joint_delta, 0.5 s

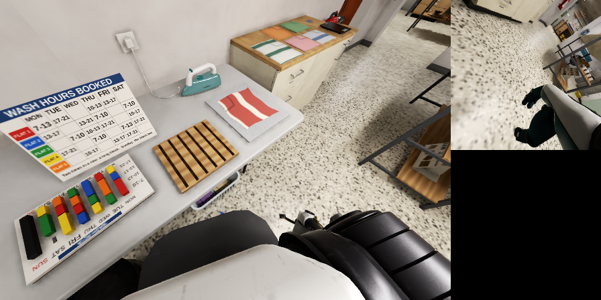R joints -11 27 42 144 21 -86, 95 -507 380, -17 -11 -98, 56 -83 -1, 48, tips 15 15 124, 24 78 126, 7 79 125, -10 40 66, -21 39 60. Torso joints 277. Base. Head -17 52. Camera 105 -26 1363, 52 -18 -84, -30 -95 2

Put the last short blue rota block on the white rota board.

R500500500501500499501t500499500i500500500m500500500r500500500l500500500 B458481634 E500499
